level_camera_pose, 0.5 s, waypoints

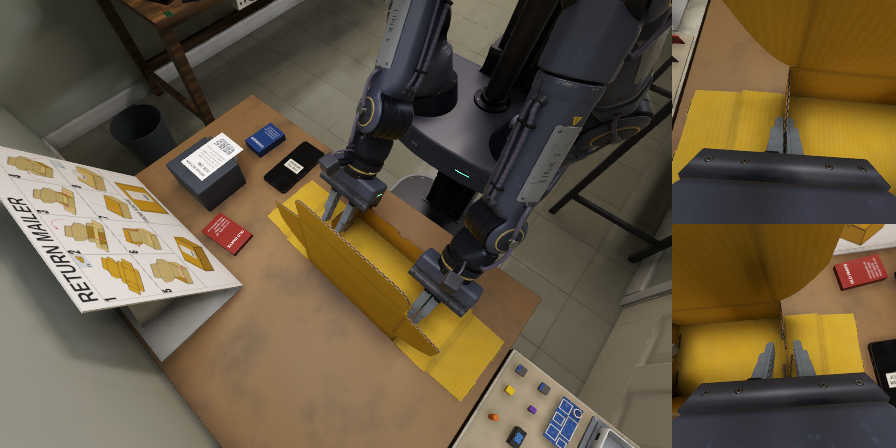R -13 565 305, -37 85 -37, -71 0 70, 26. L 135 618 133, -43 79 -44, -71 0 71, 2. Base. Camera 643, -1 88 47, 100 2 0
R497641326463585463429500570026 L534655283457579456429500571002 B500500500

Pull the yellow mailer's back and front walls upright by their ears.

R479635342459581458429500571048 L534655283457579456429500570000
